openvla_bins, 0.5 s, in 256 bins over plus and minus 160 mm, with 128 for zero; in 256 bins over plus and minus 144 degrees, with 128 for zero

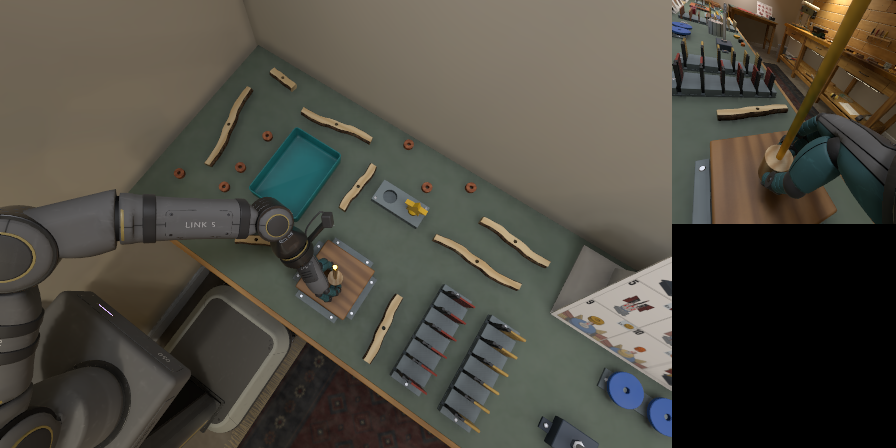R -4 117 657, 42 14 90, 16 96 -23, 26, tips 13 19 104, 18 58 105, 3 57 105. Base. Camera 729, 0 -23 -97

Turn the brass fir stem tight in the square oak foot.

128 128 128 128 130 135 36 128 128 128 128 128 128 128 128 128 128 128 128
